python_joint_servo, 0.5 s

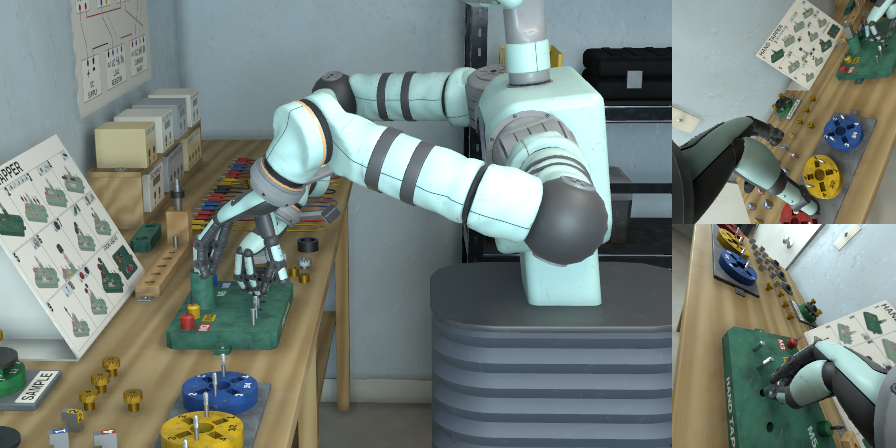R joints 88 42 -88 113 63 -62 83, 454 17 62, 3 2 -100, 76 65 3, 2, tips 12 30 105, 20 43 105, 5 46 105. L joints -13 88 37 110 121 -83 20, 402 449 224, 0 0 -100, -94 34 0, 81, tips 13 10 103, 18 -89 104, 3 -90 105. Torso joints 256. Base. Camera 193 1699 617, 8 -96 -26, -100 -8 -1
right.servo_j([1.536, 0.739, -1.539, 1.972, 1.092, -1.076, 1.444])
right.gripper.move(0.002)
right.move_thumb(0.012, 0.030, 0.105)
right.move_index(0.020, 0.043, 0.105)
right.move_middle(0.005, 0.046, 0.105)
left.servo_j([-0.232, 1.537, 0.643, 1.927, 2.116, -1.444, 0.356])
left.gripper.move(0.081)
left.move_thumb(0.013, 0.010, 0.103)
left.move_index(0.018, -0.089, 0.104)
left.move_middle(0.003, -0.090, 0.105)
torso.move(0.256)
base.move(0.000, 0.000, 0.000)

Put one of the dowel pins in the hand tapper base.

right.servo_j([1.518, 0.731, -1.543, 1.961, 1.070, -1.070, 1.442])
right.gripper.move(0.000)
right.move_thumb(0.012, 0.034, 0.104)
right.move_index(0.020, 0.041, 0.104)
right.move_middle(0.005, 0.044, 0.104)
left.servo_j([-0.231, 1.538, 0.641, 1.926, 2.116, -1.444, 0.356])
